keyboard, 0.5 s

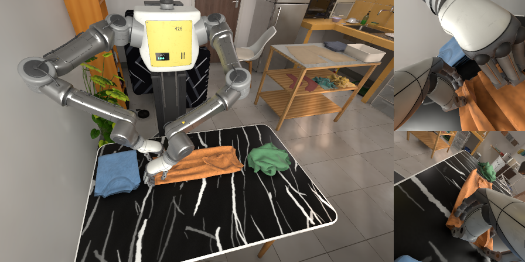R -168 710 569, 0 100 0, 97 0 23, 26, tips 15 29 134, 25 71 135, 7 72 135, -11 72 132. L -143 711 462, 0 100 0, 97 0 23, 26, tips 15 -30 134, 25 -71 136, 6 -72 135, -11 -72 131. Base. Camera 1461, 3 67 74, 100 -4 0

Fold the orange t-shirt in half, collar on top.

R> f3 index 0 1 -1 L> f3 middle 1 0 0
